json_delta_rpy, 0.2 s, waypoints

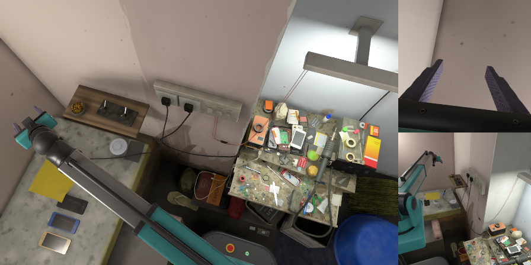R 385 954 1069, 35 77 -54, -91 41 0, 79. Camera 134 214 2075, 36 11 -93, 30 -96 0

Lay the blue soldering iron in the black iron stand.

{"arm": {"position": {"x": -0.2, "y": 0.2, "z": -11.8}}}
